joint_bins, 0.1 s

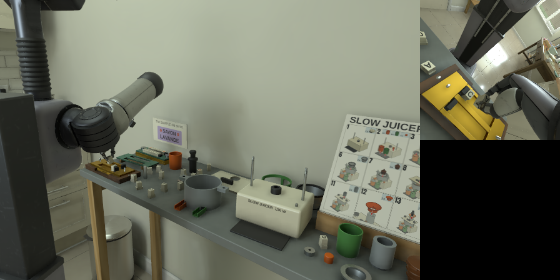R joints 112 7 57 85 -35 -70 -107, 408 71 919, 17 -6 -98, -93 32 -18, 6, tips 13 25 104, 13 51 105, 6 38 52, -8 36 47. Torso joints 764. Base. Camera -548 -673 1331, 91 30 -28, 32 -95 2

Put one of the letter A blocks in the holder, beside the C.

127 128 127 129 127 130 128 0 128 128 128 128 128 128 128 128 128 128 128 128 128 128 128 128
